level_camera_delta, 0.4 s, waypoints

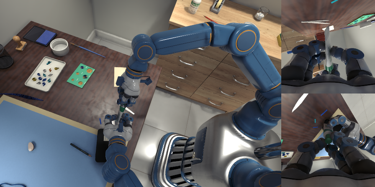R 17 589 287, -22 88 -42, 33 -34 -88, 0, tips 0 -14 116, 17 13 120, -15 3 116. L 4 673 242, 0 43 90, -98 -20 9, 7, tips 0 15 108, 15 -13 110, -15 -16 111. Camera 783, 12 87 47, 99 -14 0

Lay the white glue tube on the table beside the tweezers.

R503498496514443527500t501506496i495487493m500500500 L500500500500500500493t500493496i500505496m500506496
